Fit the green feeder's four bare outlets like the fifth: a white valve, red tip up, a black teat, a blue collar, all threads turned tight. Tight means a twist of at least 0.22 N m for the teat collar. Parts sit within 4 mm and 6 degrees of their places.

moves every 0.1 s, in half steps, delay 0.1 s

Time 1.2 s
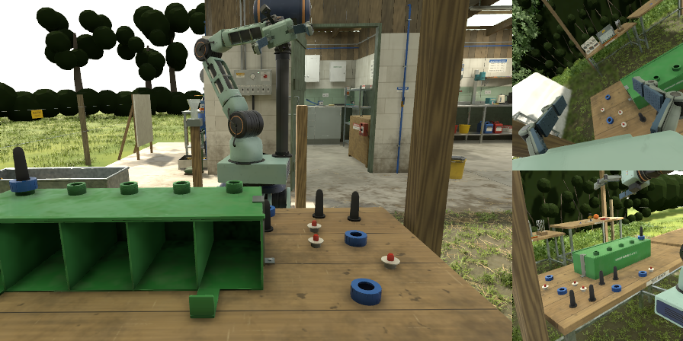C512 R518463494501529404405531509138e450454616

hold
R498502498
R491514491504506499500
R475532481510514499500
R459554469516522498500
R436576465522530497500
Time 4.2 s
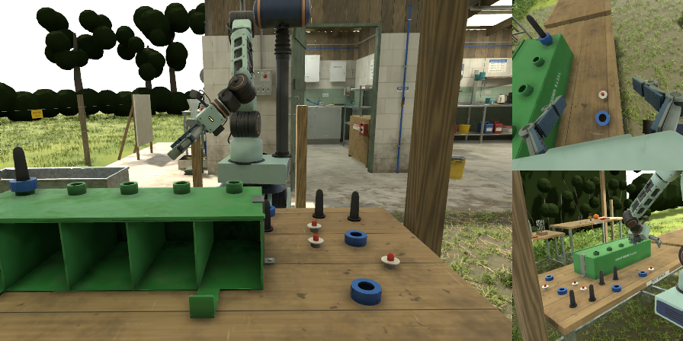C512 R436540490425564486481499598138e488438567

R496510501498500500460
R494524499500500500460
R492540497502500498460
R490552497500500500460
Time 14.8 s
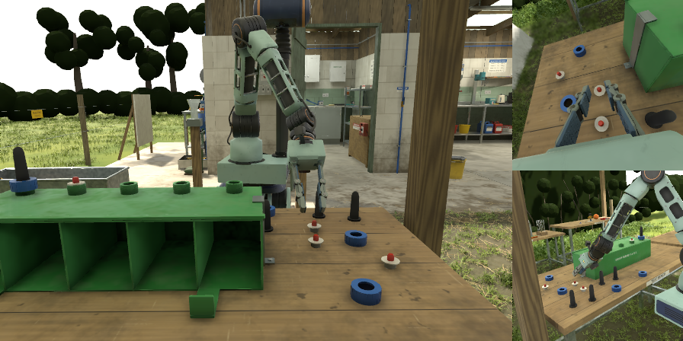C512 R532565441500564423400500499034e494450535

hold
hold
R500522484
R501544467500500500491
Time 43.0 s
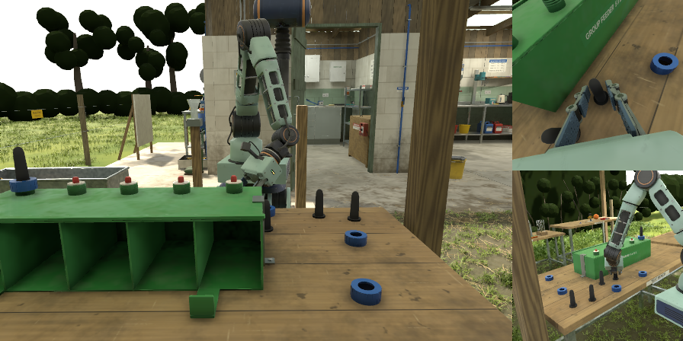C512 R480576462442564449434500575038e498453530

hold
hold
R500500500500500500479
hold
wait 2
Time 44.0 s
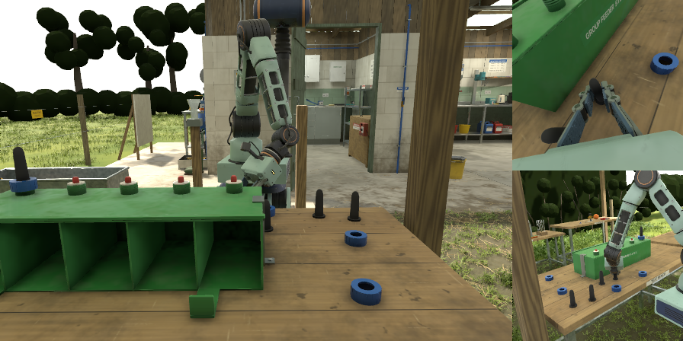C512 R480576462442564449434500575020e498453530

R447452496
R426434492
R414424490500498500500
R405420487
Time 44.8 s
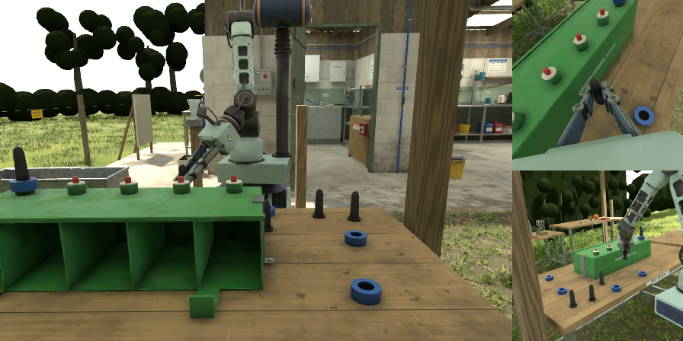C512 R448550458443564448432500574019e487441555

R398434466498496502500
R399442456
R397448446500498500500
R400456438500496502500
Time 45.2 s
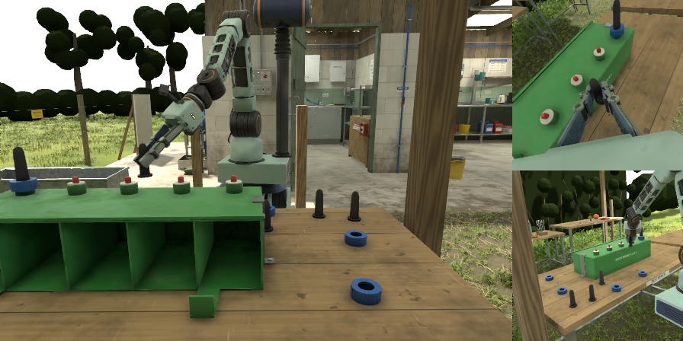C512 R426536452444564447431500572019e483440559

R402464433
R410476434498496502500
R425488440
R445496451
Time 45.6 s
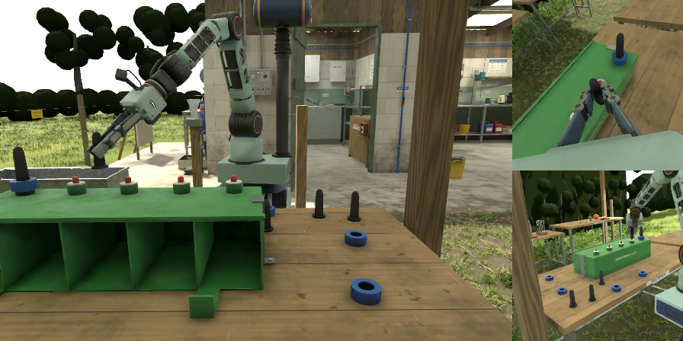C512 R405528438445564446429499571019e474444549

R469500468
R490502485
hold
hold
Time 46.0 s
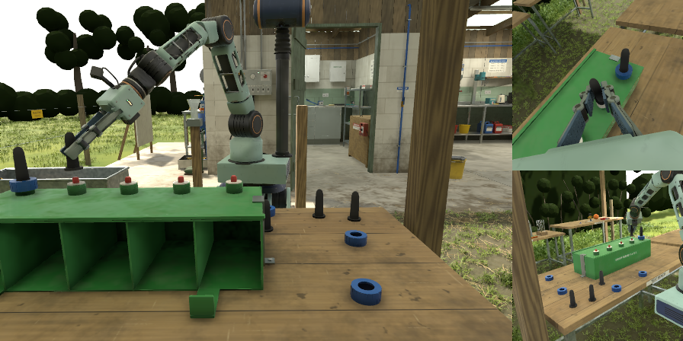C512 R396528431446564446429499571019e467448543

hold
hold
R502512502
R502522502
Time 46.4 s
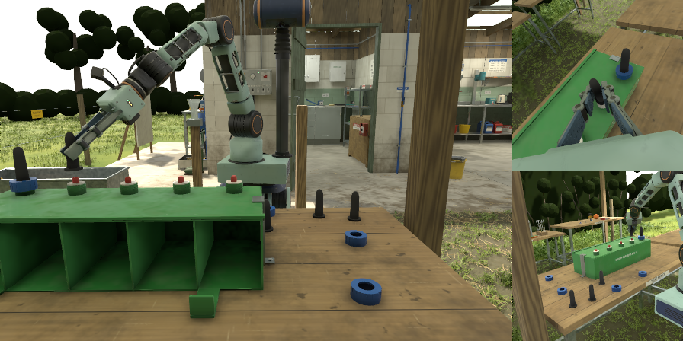C512 R396528431445564446429499570019e468448543

R500528500
R500528500
R502524500
R502518502
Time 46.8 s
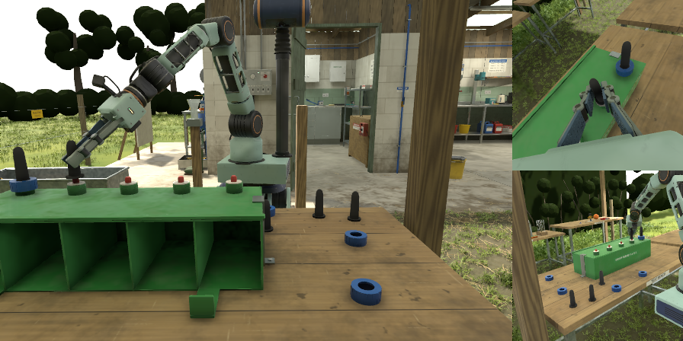C512 R397533431445564446429499570019e468449541

R502518500502500498500
hold
hold
R500502500500500500525
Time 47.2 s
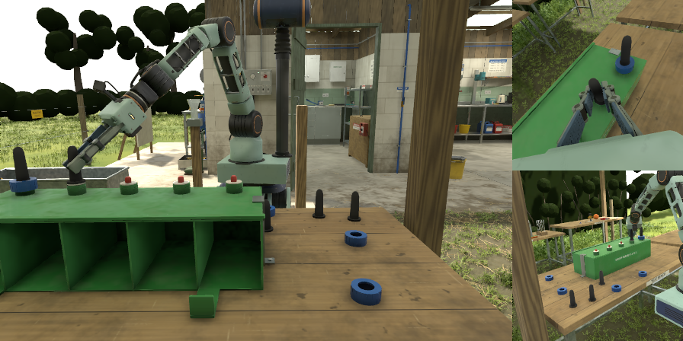C512 R397535432446564446429499570021e469449540

hold
hold
R500496500
hold
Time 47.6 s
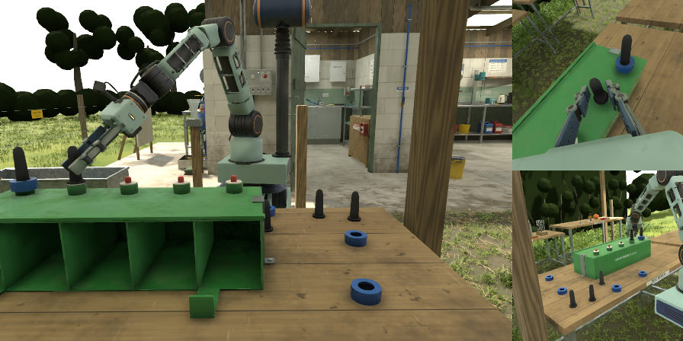C512 R397536432446564446429499570045e469450540

hold
hold
hold
R522496515500500500506
R549492531
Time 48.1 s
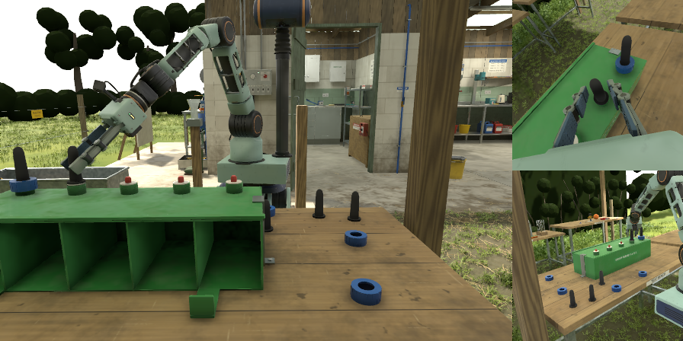C512 R397535432446564446429499570046e469449540

R581486541
R601488544
R617496542502502500500
R627504538502504500500
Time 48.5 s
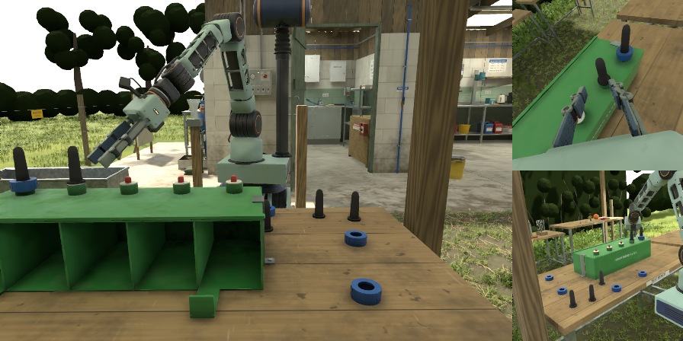C512 R409533438446563445429500570052e478444548

R628514534502504500500
R628518534
R628524534502504500500
R626528534
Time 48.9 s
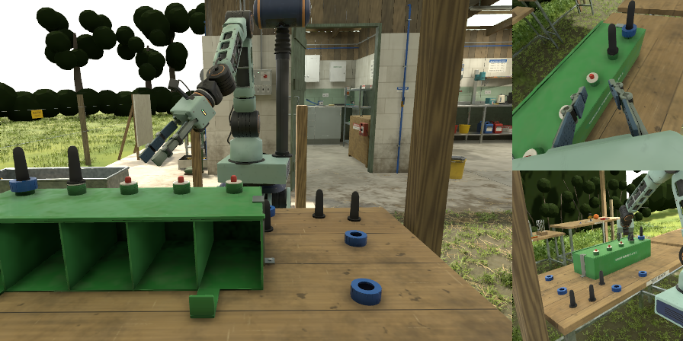C512 R436534446444563446430500572052e487440557

R626534532502504498500
R622536533
R624540531502504500500
R626544530
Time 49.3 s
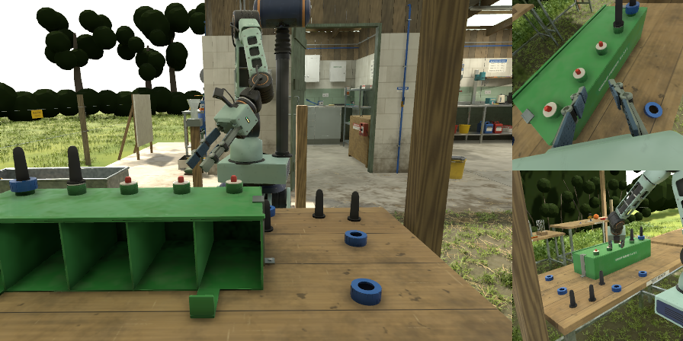C512 R467541454443564447432500573052e492440557

R621546527
R619548529502504498500
R613546526
R603544526500502500500
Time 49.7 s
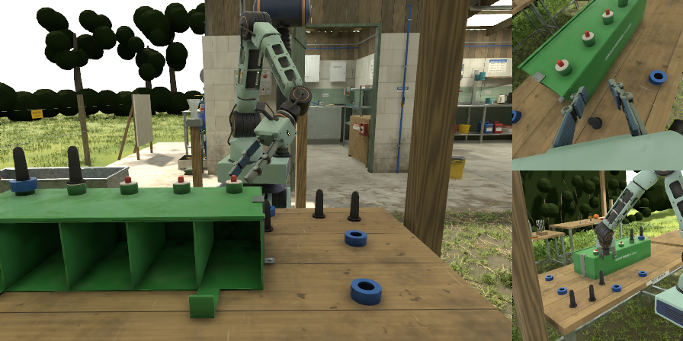C512 R490549459442563448433500574052e500444549

R578534521
R557524514
R529514508502500498500
hold
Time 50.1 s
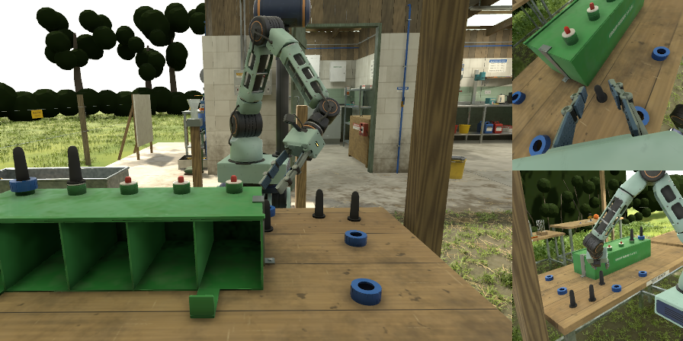C512 R511558464441563449434500575052e509449542

hold
R500498498500500500500
hold
R500500500
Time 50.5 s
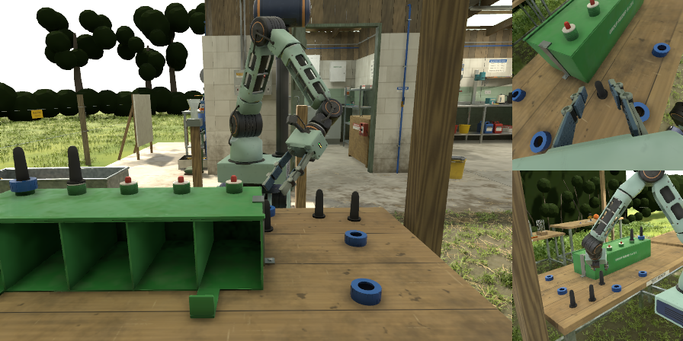C512 R512558465442564450435500576052e510449541

R498506498
R490526489
R479550481500500500486e503524461
R475564477
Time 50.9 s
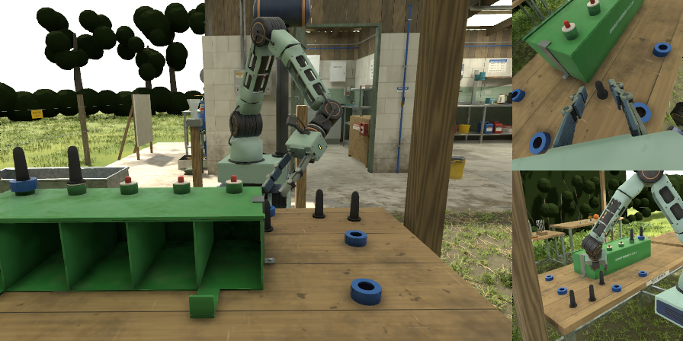C512 R512559464442564450435500576052e510450539

R473566480
R479550483
R486534488
R493520493
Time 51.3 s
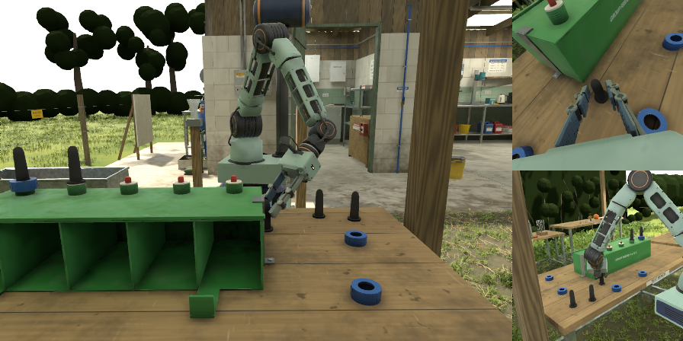C512 R506574459441564450435500576038e512457530

R495510497
hold
hold
hold
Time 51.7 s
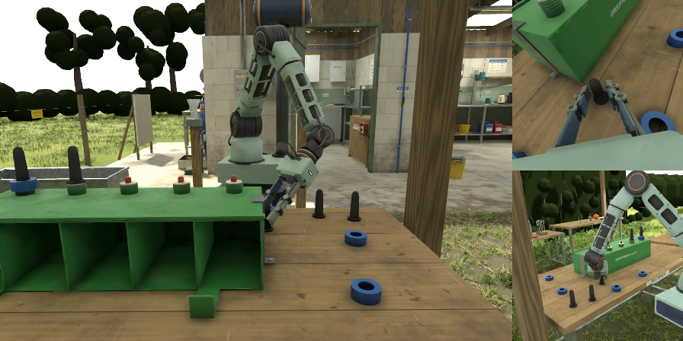C512 R505576458442564449435500576038e512458528

R500500500500500500480
hold
hold
hold
hold
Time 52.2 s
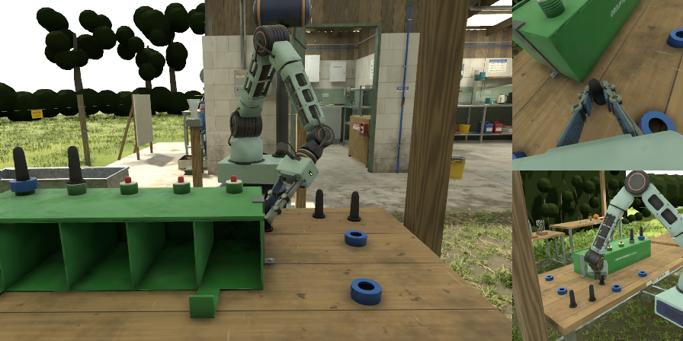C512 R505576458442564450435500576023e512458528

hold
R492488501
R476470499
R457446498
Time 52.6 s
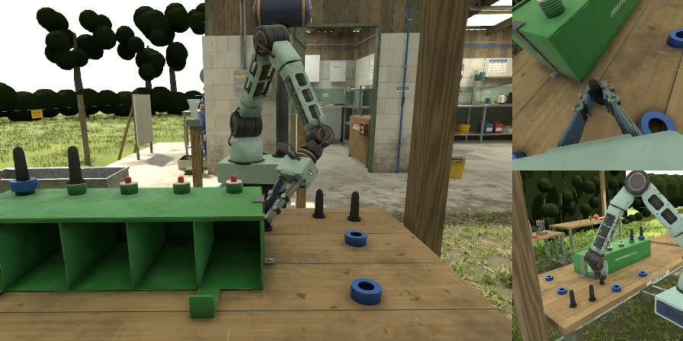C512 R505576458442564450435500576019e511458529

R443424498
R433408498
R428402494
R426404488
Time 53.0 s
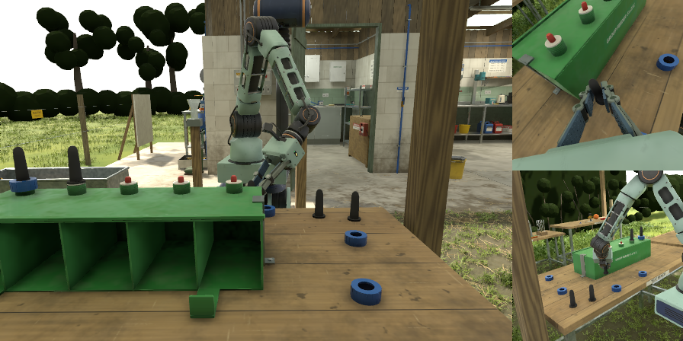C512 R495563458442564449434500576019e502448540

R419406483
R411418474500502500500
R404432465
R399448456
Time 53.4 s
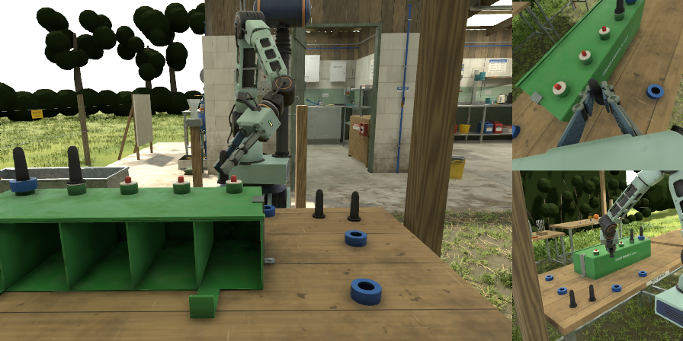C512 R478542455442564450435500576019e494441555

R396462448
R393472445
R393476443
R397480444
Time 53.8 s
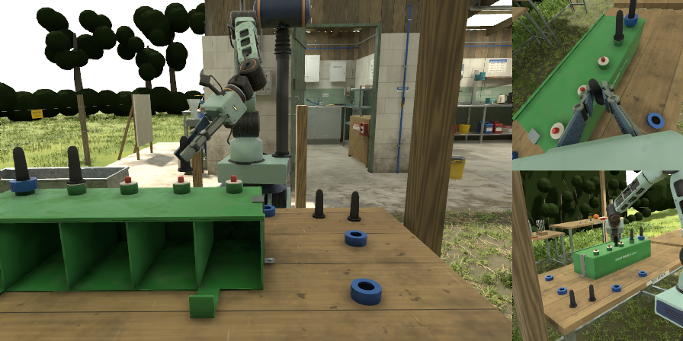C512 R453531444442565451435500576019e489441554

R401484446
R417492457
R439498470
R463500481498500502500
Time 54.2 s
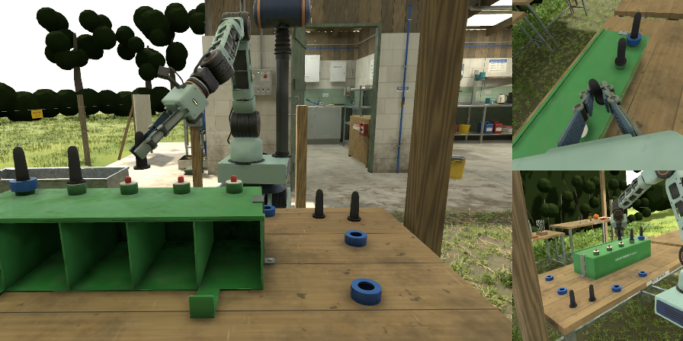C512 R431528433442565451436499576019e483444546

R485500492
hold
hold
hold
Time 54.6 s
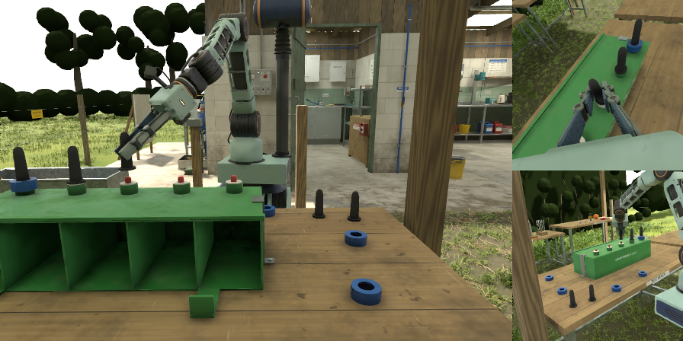C512 R426528431441564451436499576019e482445544

R498496498507500491500
R497492496512500484500
R498504498510500488500
R502520500
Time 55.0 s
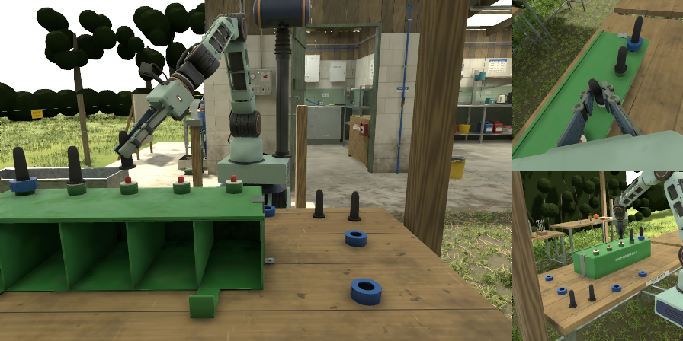C512 R426527431444568453436499577019e479446544

R502522500
R500518500
R500510500
hold
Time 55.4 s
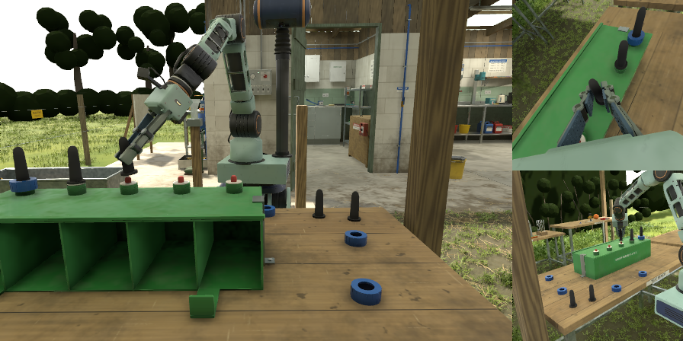C512 R426531431446571455435499576019e479447542

hold
hold
R500500500500500500527
hold
hold
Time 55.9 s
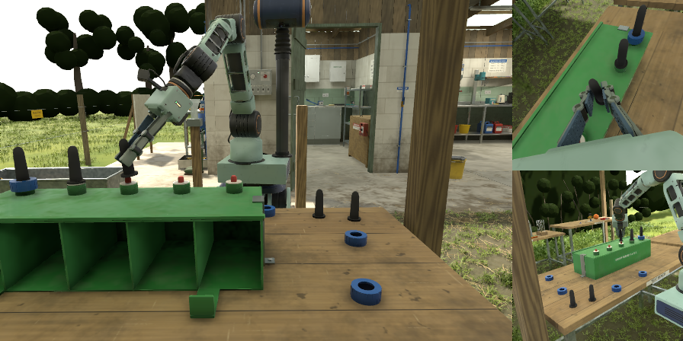C512 R426532431446571455436499576020e479447542

hold
hold
hold
hold
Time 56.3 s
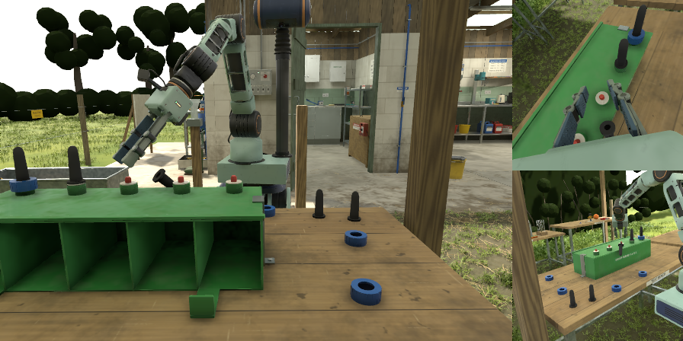C512 R426532431446571455436499576046e479447542

hold
hold
hold
hold
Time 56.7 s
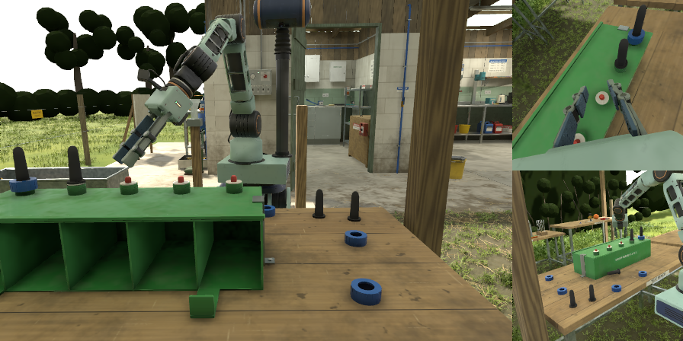C512 R426532431446571455436499576046e479447542

hold
hold
hold
R507500507503520493500
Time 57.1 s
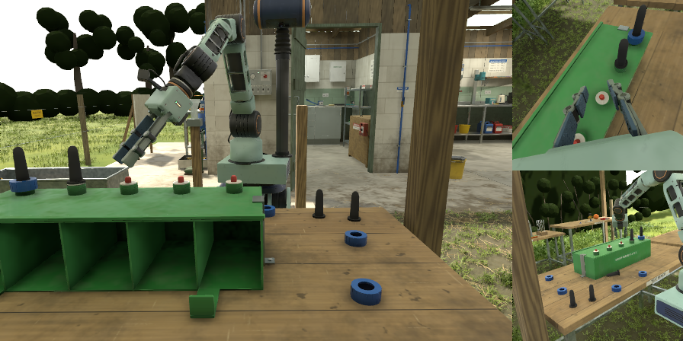C512 R426532431446571455436499576046e479447542

R516500514506542489500
R527502520510562482500
R532504528509578478500
R537506531506588473500
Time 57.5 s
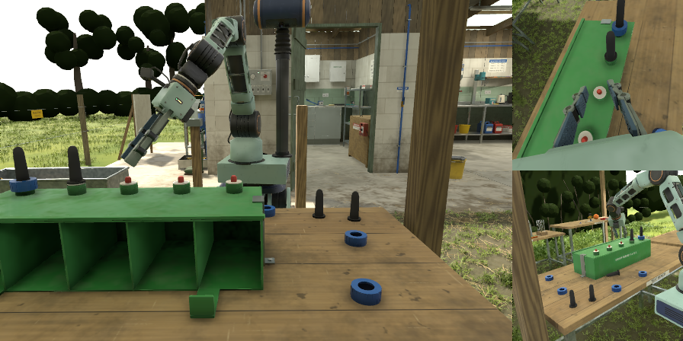C512 R429531433442577474459500591046e480450535

R541508532504592471500
R539510535498594472500
R539512535494594473500
R537514533488594473500
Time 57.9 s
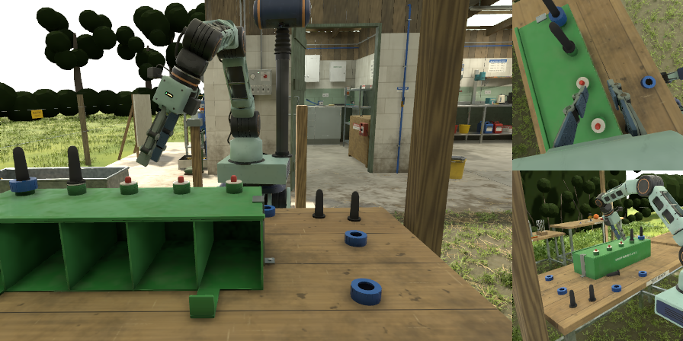C512 R438533440454588511524501597046e480461520

R535516531484594476500
R535518531479592481500
R533520530475592483500
R534522527470592488500
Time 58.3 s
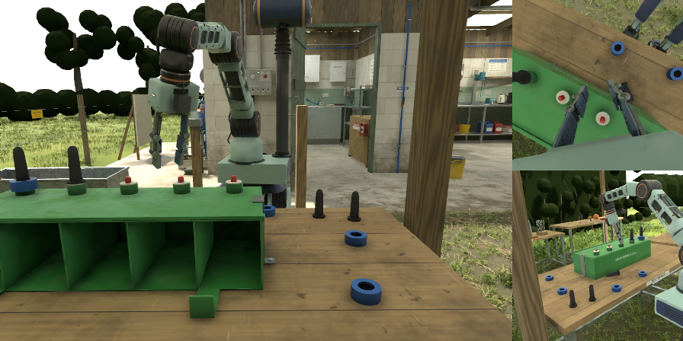C512 R445536446479595522576501565046e476463519

R532524524467592493500
R534524523464592499500
R531526522464592503500
R531528522470592504500
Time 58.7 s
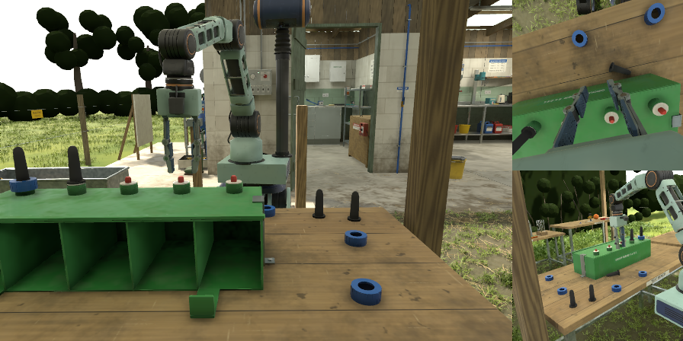C512 R453542453496600503600504493046e479451534

R531530520476592503500
R531532518482592501500
R531532516488592498500
R528534514491594495500
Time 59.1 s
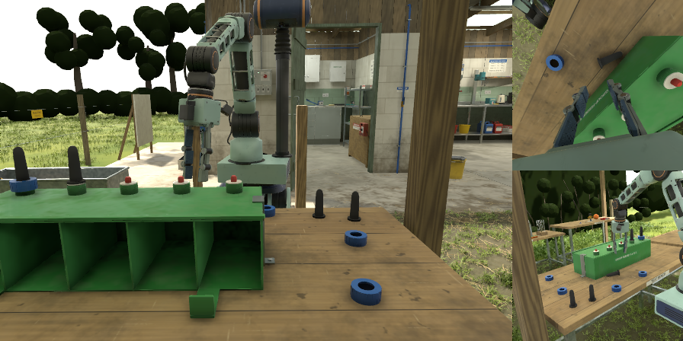C512 R460548457489599487573499432046e486445545

R530536512489594494500
R532536512489592492500
R531536508489590492500
R529534502487586492500
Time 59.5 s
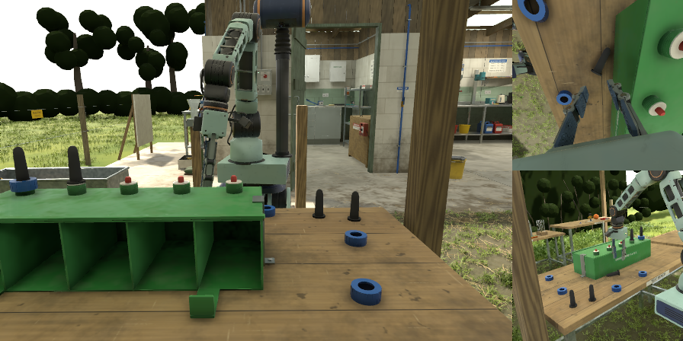C512 R466556459485598488513490401046e492445544

R526530498487578494500
R520522495489560494500
R515518494491544495500
R508510497494524499500
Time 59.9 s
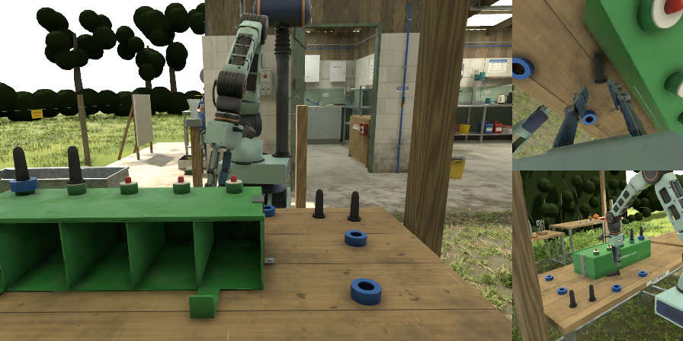C512 R472562459483598488458482411046e498447541

hold
hold
hold
R495524493500498500500
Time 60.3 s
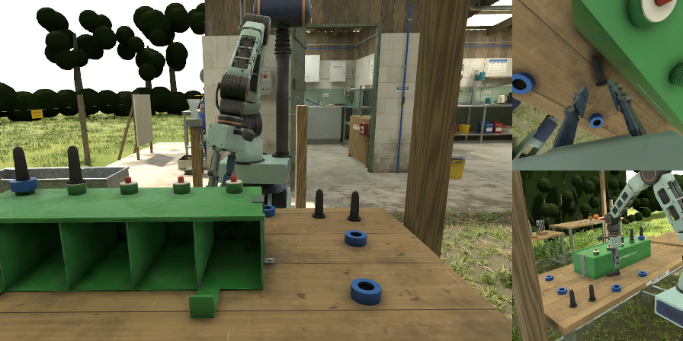C512 R473564459482597487448479417046e500447541

R492550485500496498490
R489564481
R490558483500498500500
R492548487
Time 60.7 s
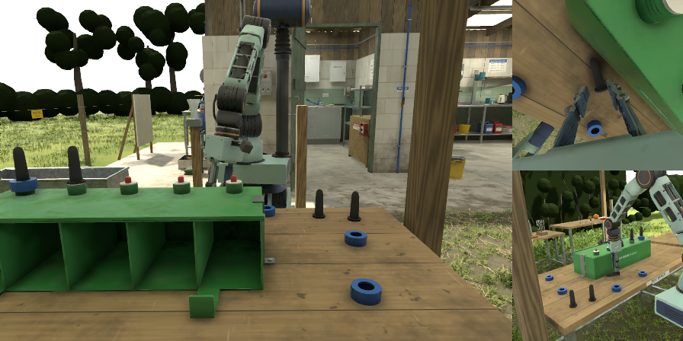C512 R471572456483598487450480416038e500451534

R492534489
R495520495
R499510496
hold
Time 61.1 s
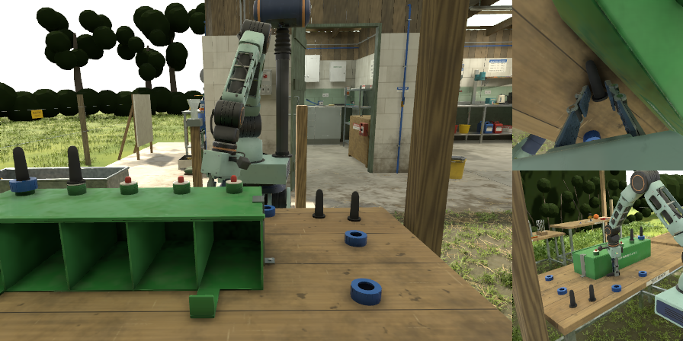C512 R470580454483598487450480416036e500455528

hold
hold
R500498500500500500482
hold
R500500500
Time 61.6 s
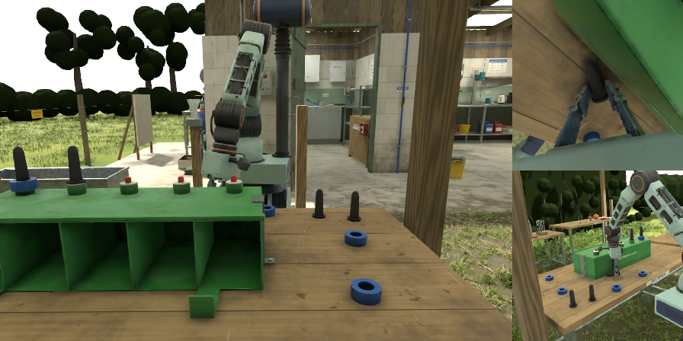C512 R470581454483598487450480416034e500455528

hold
hold
hold
R495492507497502494500
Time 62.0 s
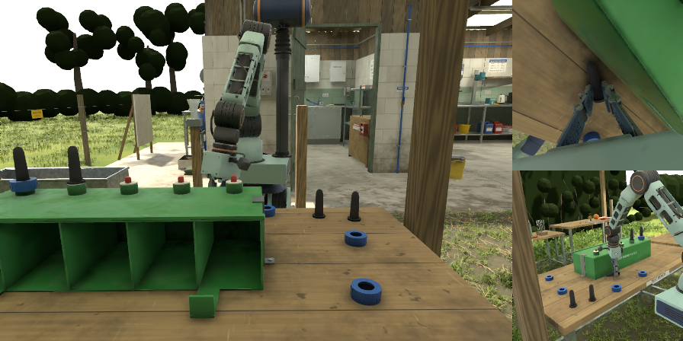C512 R470581454483598487450480416021e500455528

R486478516491506483500
R475460524486512470500
R466444527478518461500
R458430528473520453500
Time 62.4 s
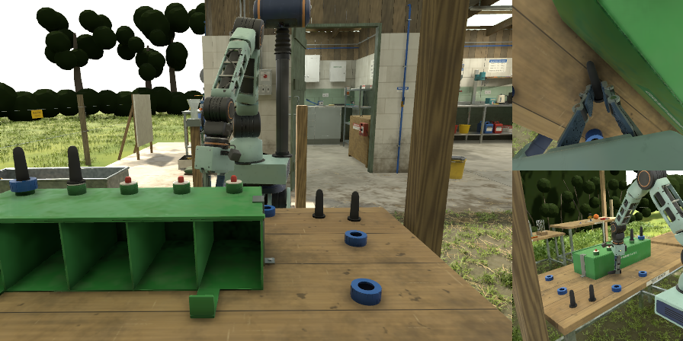C512 R468578456490598483446481418019e492451534

R451422525469520450500
R450420515467520450500
R450420505465520453500
R448420489461518455500
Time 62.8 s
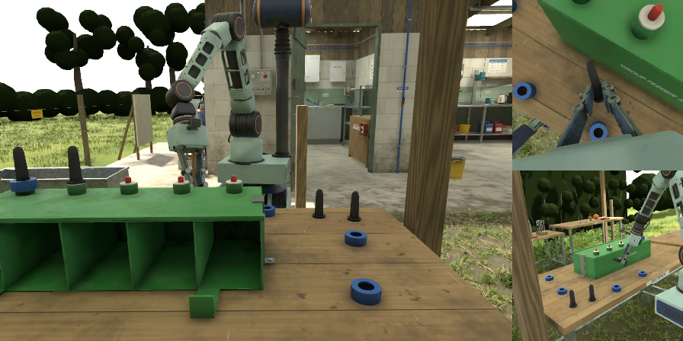C512 R459563462519591462429486431019e476444550

R445426471458518458500
R443434456456518458500
R440440448454516462500
R439448440452516464500
